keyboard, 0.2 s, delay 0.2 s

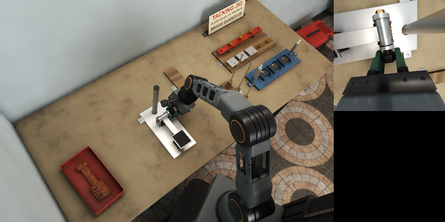R 107 1037 552, -37 92 -10, -60 -15 79, 28. Base. Camera 1088, 7 88 47, 100 -8 0

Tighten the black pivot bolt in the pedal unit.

> d2 r1 s1 k13 l10 z10
